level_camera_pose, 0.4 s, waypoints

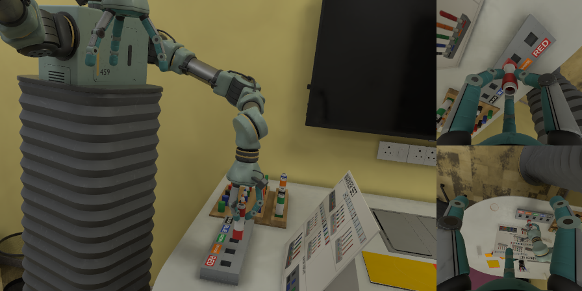R -192 17 793, 0 100 0, 52 0 85, 142, tips 0 -82 147, 71 41 147, -71 41 147. L 95 391 958, 0 100 0, -58 0 -81, 19, tips 0 18 146, 15 -9 147, -16 -9 146. Base. Camera 534, 2 21 98, 100 -9 0
R452504448500600500552500585142t500500500i500500500m500500500 L524598490500600500442500419019t500500500i500500500m500500500 B500500500

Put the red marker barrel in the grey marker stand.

L516604472500600500441500419004t500485493i484513489m515511491
